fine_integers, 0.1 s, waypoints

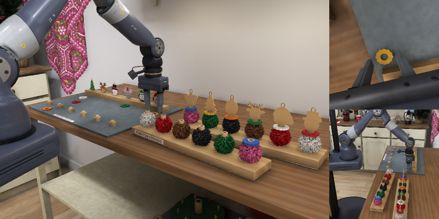R 545 -182 35, -1 1 -100, 23 97 0, 49. Base. Camera -386 -686 348, 86 42 -29, 43 -90 -3
54539,-18190,3547,-3613,-31081,-78,4907,0,0,0

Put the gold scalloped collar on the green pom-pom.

54539,-18190,2147,-3618,-31097,-68,4907,26,3,1
